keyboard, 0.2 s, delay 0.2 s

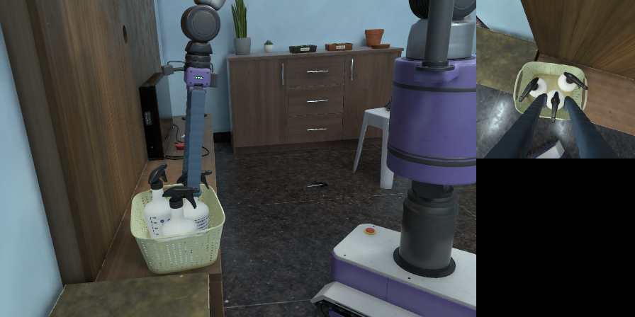R -150 402 979, -14 99 -3, -24 0 97, 62. Camera 565, -2 33 94, 100 5 0

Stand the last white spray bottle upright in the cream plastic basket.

> d12 r50 w3
